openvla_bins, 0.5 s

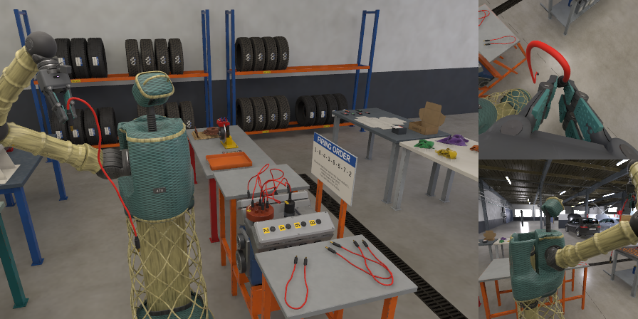R -543 -138 1101, 33 94 3, -69 27 -67, 15. Base. Camera 1128, -1 -93 -37

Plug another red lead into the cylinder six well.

128 128 128 128 128 128 2 137 128 128
